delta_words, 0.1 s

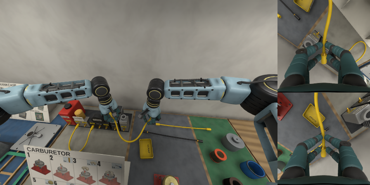R 59 452 288, -4 100 2, -70 -5 71, 3, tips 19 -10 132, 19 9 132, -19 11 130, -19 -13 130. L -148 453 304, 5 100 2, -81 5 -58, 3, tips 19 10 132, 19 -9 132, -19 -12 130, -19 13 130. Base. Camera 677, 0 66 75, 100 0 0

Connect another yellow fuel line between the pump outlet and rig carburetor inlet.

R left 57 down 17 near 12 ccw 10 close 3t500541465i500449439m500451448r500549448 L left 29 down 18 near 12 cw 11 tipright 1 close 3t500459465i500551440m500549448r500450448 B500500500
